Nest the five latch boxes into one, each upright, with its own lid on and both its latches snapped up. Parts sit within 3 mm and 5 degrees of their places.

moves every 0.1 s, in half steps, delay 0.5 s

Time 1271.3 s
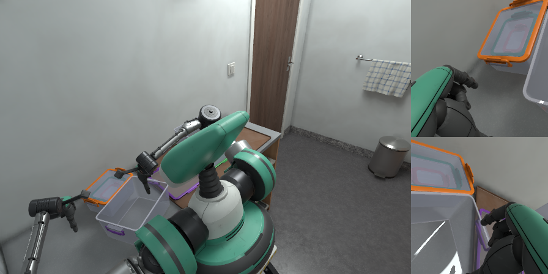C533 R421670426497600504448495585066t515492624i515602625m507543574r490540566l479539560e499616462 L366670384498600505551505414066t515508624i515398625m507456574r490460566l479461559e402641282

R431508575497468500500e486528503 L488510556500468497500
R432514574499470501500 L489518555499468499500
R433522572497470503500 L489526552499468499500e483480569
R438530571496470501500 L490530551500470497500e486484566
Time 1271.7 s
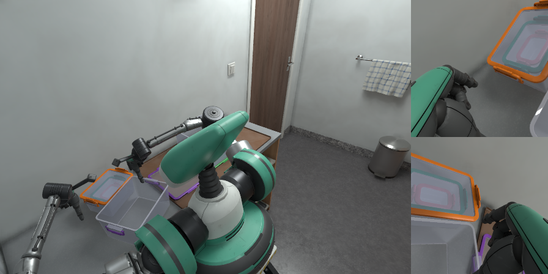C533 R407670442497600501430497571068t515490624i515603625m507543574r490540566l479539560e502620465 L364669395499600504569504428068t515510623i515399625m507456574r490460566l479461559e395636294

R445530561499474501500 L491530545500474497500e490488559
R454528550499480501500 L492528535499480499500
R464518535499486501500 L495520524500486500500
R478512521499490501500 L498512516500490500500
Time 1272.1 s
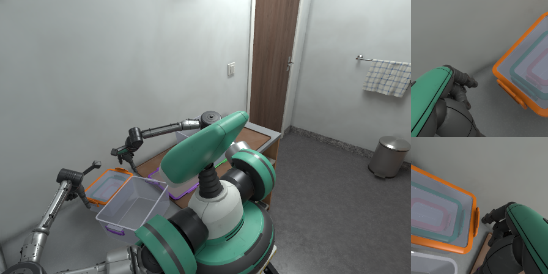C533 R392672458499600499416499554068t515490624i515603625m507543574r490540566l479539560e497627465 L361671407500600503584502446068t515510623i515399625m507456574r490460566l479461559e390631309

R489506508501494501500 L500506506
hold
hold
hold
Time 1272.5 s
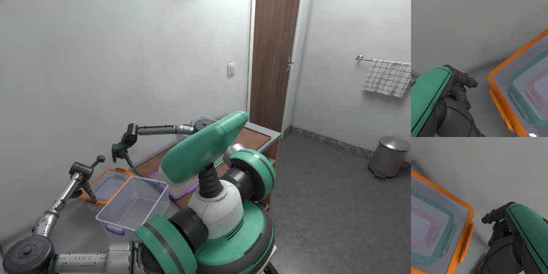C533 R382678470499600497408501538068t515490624i515603625m507543574r490540566l479539560e489635461 L359678416501600503592500462068t515510623i515399625m507456574r490460566l479461559e389630320

hold
R499504496 L500506500
R497512494 L499514501503498500500
R497526494 L500526500
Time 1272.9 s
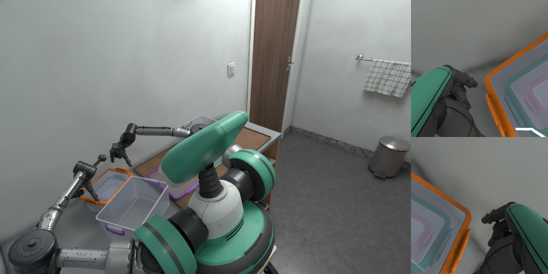C533 R379679472499600497406500535068t515490624i515603625m507543574r490540566l479539560e488636460 L359679418501600503594500465068t515510623i515399625m507456574r490460566l479461559e389630321

R497536494 L500532500
R497534494499500501500 L501532504
R497528494 L503524506
R499516493 L504512507
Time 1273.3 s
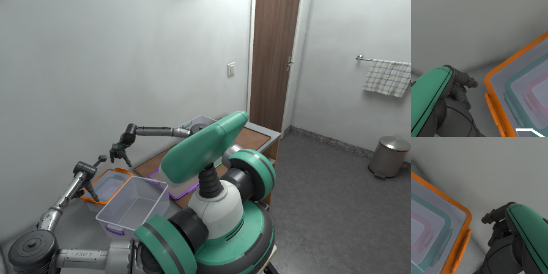C533 R379680471499600497406500535068t515490624i515603625m507543574r490540566l479539560e487637460 L359681418501600504594500465068t515510623i515399625m507456574r490460566l479461559e388631321

R499506493 L503506506
Li501497499
hold
Rt503500500
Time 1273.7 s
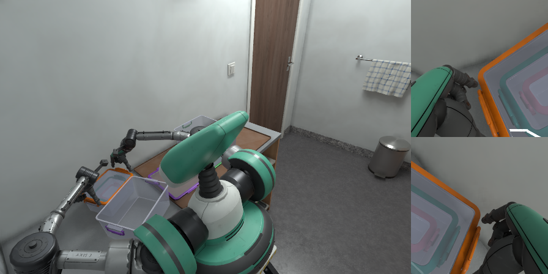C533 R378687470499600496406500535068t515490624i515603625m507543574r490540566l479539560e487640460 L359687418501600504594500466068t515510623i515399625m507456574r490460566l479461559e388633322

Lt503499501i502496499
R499504496t503506501i501497501 Lt502493502i501501500
Rt502509501i501492501 Lt502488501i501508500
Ri501488501 Lt502488501i501512501
Rt502509501i501493501 Lt502496502i501505502
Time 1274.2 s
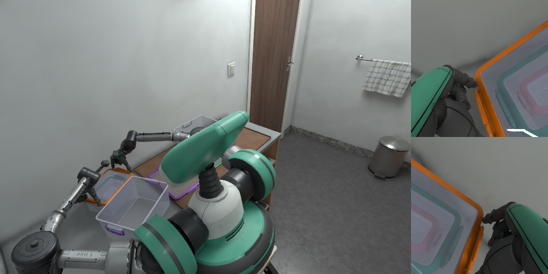C533 R378687470498600496406500535069t513490623i514604624m507543574r490540566l479539560e487640460 L359687419501600504594500466068t513511623i514398625m507456574r490460566l479461559e388633323

Rt502508501i501494501 L500500503500500500500t502495502i501505502m500500498r500500498l500500498
Rt503504501i501498501 Lt503495501i502506502m500500497r500500497
Rt503508501i501490501m500500499r500500499l500500499 Lt503492501i502509501l501500497
Rt504514501i502484501m500500497r500500497l500500497 Lt503490501m500500497r500500497
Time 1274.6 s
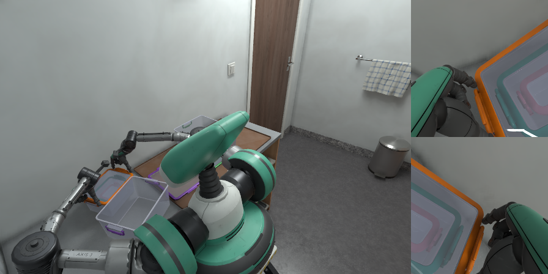C533 R378688470499600496406500535062t513494624i514598625m507543574r490540566l479539560e487640460 L359687419501600504594500466060t512505624i514404625m507456574r490460566l479461559e388633323

Rt503520501i502479501 L503498503t502490501i501509501m500500497r500500497l501499498
R499498496m500500497r500500497 L503494503t502489501i501510501m500500497l500500498
R500490494t503519501i502480501m500500497r500500497l501501498 L503486503t502488501i501512501m500500497r500500497l500500498
R500480494m500500497l501501498 L503476503t503488501i502514501m500500497r500499497l500500498
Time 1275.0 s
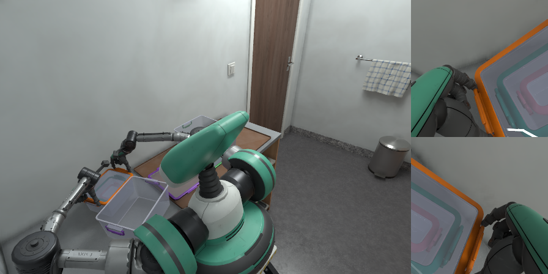C533 R378688470498600496406500535056t512499624i514596625m507543574r490540566l479539559e487640460 L359688419501600504594500466057t513503625i514406626m507456571r490460563l478461557e388633323

R499468496m500500497r500500497l501501498 L501466501t503486501i502515501m500500497l501499498
R500452494t504519500m500500497r500500497l500500498e497474494 L501454501t503484501i502516501m500500497r500499498
R500440494e499470493 L501440501m500499498r500499498l500499498
R500426494m500500497r500501497l500500498e496466490 L503426503e506470503
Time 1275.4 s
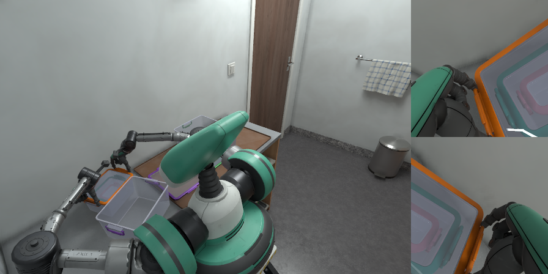C533 R378687470499600496406500535053t512501624i514593625m507544570r490540562l479540556e487640460 L359687419501600504594500466054t512501625i514407626m507456568r490460561l479461555e388633323

R500416494e495466486 L504416502e510468504
R499402496m500500497l500501498e491458479 L503400503t504484501m500500499r499499499l500499499e507466507
R502396493 L504394502e510466507
R503396486t503519500m500501498r499501499 L506396494e510468504
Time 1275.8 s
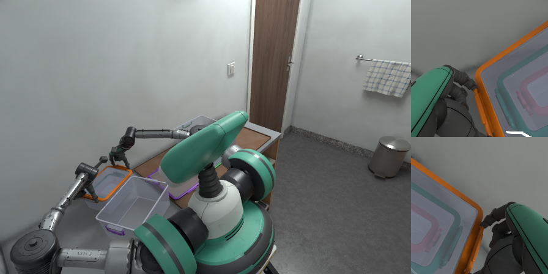C533 R378679470499600497406500535053t512501624i514593625m507544567r490540559l479540554e487636459 L359679419501600504594500466054t512500625i514408626m507456564r490459558l479460553e388630323

R506406477500498500500 L510404485e510470499
R514424459 L519424468e510474479
R522444442r500502499l500501499 L527444450e508488459
R531464423 L535466430500500500500e507504438
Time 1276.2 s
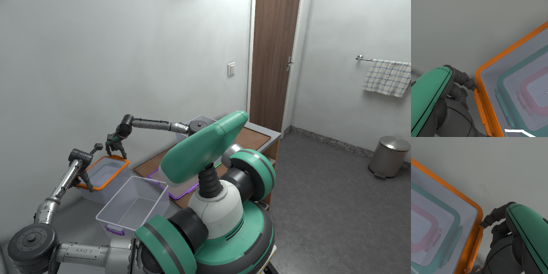C533 R378661470499600496406500535053t512501624i514593625m507544564r490541557l478541552e485628455 L359660419501600504594500466054t512500625i514408626m507455563r490458556l478459551e390624324

R536482407500496500500 L543482415e509514425
R539496399 L546494406e513520418
R539498399 L547500408501498499500
R536504410 L543506417
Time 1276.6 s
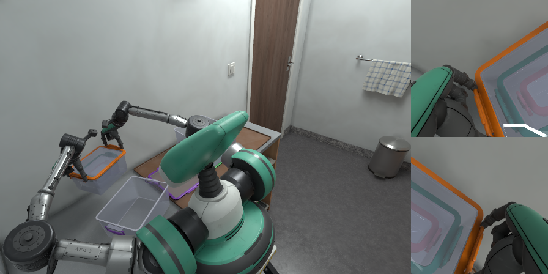C533 R381646463499600497406500535053t512501624i514593625m507545563r490542556l478541551e487620453 L362645412501600504594500466054t512500625i514408626m507455563r490458556l478458551e392619319

R530504424499498501500 L537506431499500499500
R522506445 L526504452
R514504462 L519502471
R508500479 L510500487
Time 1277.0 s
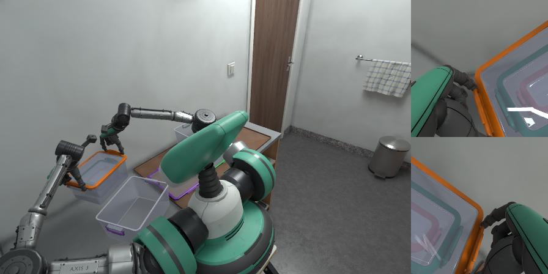C533 R389644445499600497406500534053t512501624i513593625m507545563r490543555l478542550e494617458 L371644393500600504595501467054t512500625i513408626m507455563r490458556l478458551e394624302

L506498497
hold
hold
hold
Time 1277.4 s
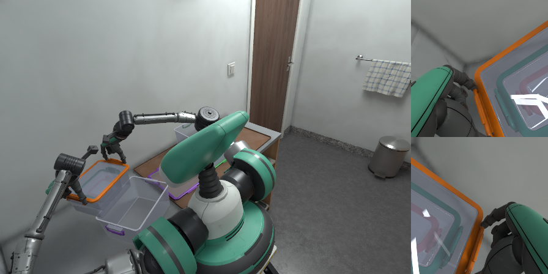C533 R394646433498600497406499534053t511501624i513593625m507545563r490543555l478542550e496616459 L376646382501600504595501468054t512500625i513408626m507455563r490458556l478458551e397629292

B495494499
B488484499
R506494494499498501500 B480474498
B475467497
B472464497
